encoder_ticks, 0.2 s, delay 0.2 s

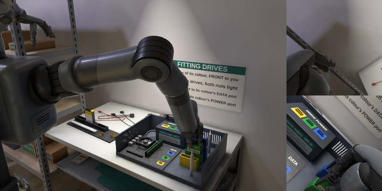R joints 74 116 -129 105 -2 -3 104, 419 -564 94, -1 -4 -100, 98 -18 0, 12, tips 17 29 124, 25 59 125, 6 57 125, -13 54 121. L joints 55 70 -6 136 72 -101 51, 485 186 521, 26 0 -97, -95 20 -25, 96, tips 17 13 122, 29 -106 123, 6 -107 125, -18 -107 121. Torso joints 674. Base. Camera -485 -655 636, 89 30 -34, 31 -95 -3
2887,3367,585,3246,2023,2019,3227,12,17,29,124,25,59,125,6,57,125,-13,54,121,2674,2841,1978,3597,2866,903,2623,96,17,13,122,29,-106,123,6,-107,125,-18,-107,121,674,0,0,2048

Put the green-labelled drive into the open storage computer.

2572,3397,913,3303,2174,2010,3117,25,17,22,124,26,68,125,6,68,125,-14,67,121,2673,2841,1979,3597,2866,904,2623,96,17,13,122,29,-106,123,6,-107,125,-18,-107,121,674,0,0,2048
